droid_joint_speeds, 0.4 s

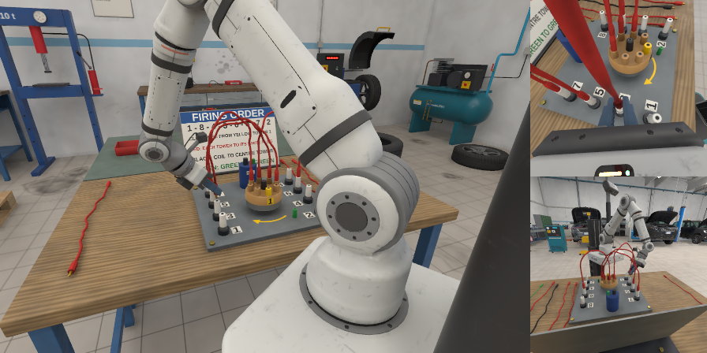R joints -1 38 112 -52 55 144, 521 -132 117, -14 -65 -75, -98 21 0, 13. Torso joints 527. Base. Camera -31 344 475, 56 -72 -40, -79 -61 0

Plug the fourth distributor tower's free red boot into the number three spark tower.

[0.01, 0.06, 0.00, -0.02, -0.06, 0.05, 1.00, 0.000, 0.000, 0.000, 0.000]
